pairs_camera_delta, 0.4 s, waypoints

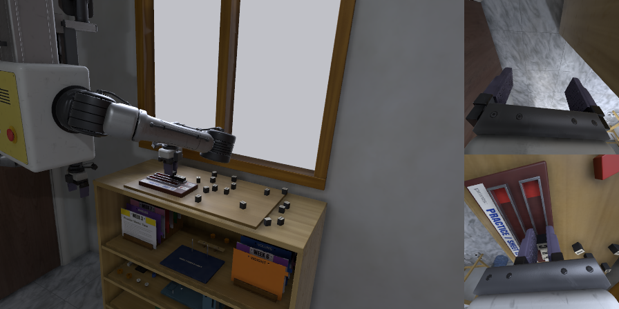R -260 70 1274, -6 95 29, 46 -23 86, 19. L -731 175 1431, -6 95 29, 81 22 -54, 94. Base. Camera 1326, 6 -95 -29

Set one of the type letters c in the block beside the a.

R: position x=+2 y=+9 z=+2 rotation rx=+0.0 ry=+0.1 rz=+0.1 grip=-19 | L: position x=+0 y=+0 z=+0 | base forward=+0 left=+0 turn_left=+0.1
